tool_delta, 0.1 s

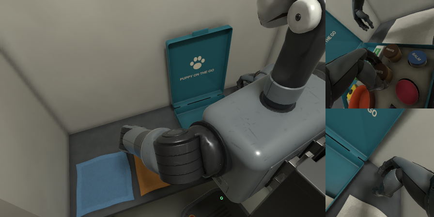R 358 810 775, 0 100 0, -31 0 95, 44, tips 17 17 124, 26 77 125, 6 77 125, -13 40 67. L 232 855 523, 1 100 0, -28 0 -96, 55, tips 17 -10 123, 27 -82 125, 6 -82 124, -14 -43 56. Base. Camera 930, -7 76 64, 100 9 0

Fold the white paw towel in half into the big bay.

R500500500500500500501t500500500i500500500m500499500r500500499 L500500500500500500509t500505500i501494500m500495500r500503507 B500500500
